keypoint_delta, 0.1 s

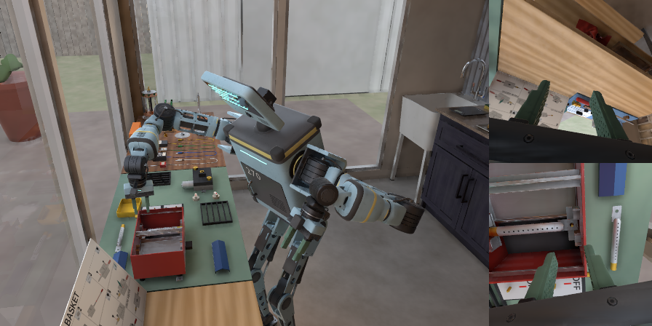R -427 866 1309, -1 100 -1, -96 -1 -29, 37. L 137 752 910, -45 87 -23, 46 0 -89, 54. Base. Camera 1840, 0 45 90, 100 0 0

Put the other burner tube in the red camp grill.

R489502502501500483496500519 L500500500
